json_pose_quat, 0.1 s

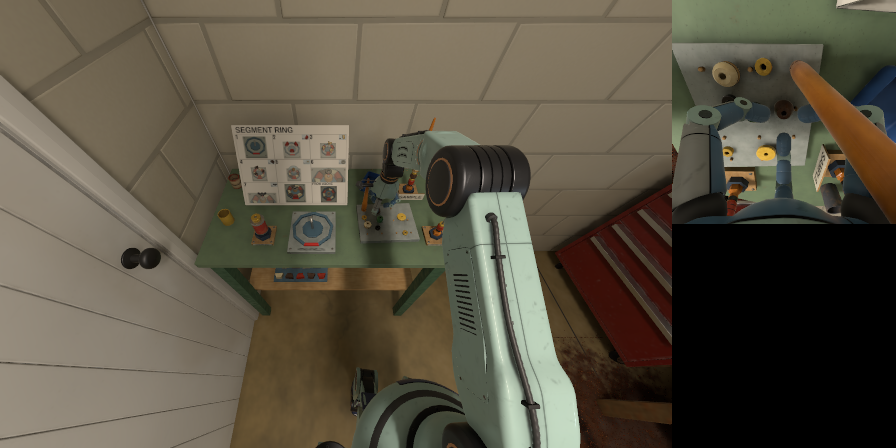R 606 161 57, 1 7 -100, 96 -29 -1, 34, tips 0 -25 133, 22 13 132, -21 12 133. Base. Camera 42 223 714, 57 10 -82, 18 -98 0
{"arm": {"position": [0.606, 0.161, 0.057], "rotation": [0.027, -0.804, -0.594, -0.026], "gripper": 0.034, "thumb": [0.000, -0.025, 0.133], "index": [0.022, 0.013, 0.132], "middle": [-0.021, 0.012, 0.133]}, "base": [0.000, 0.000, 0.000]}

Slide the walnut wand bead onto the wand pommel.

{"arm": {"position": [0.606, 0.160, 0.040], "middle": [-0.022, 0.012, 0.132]}}
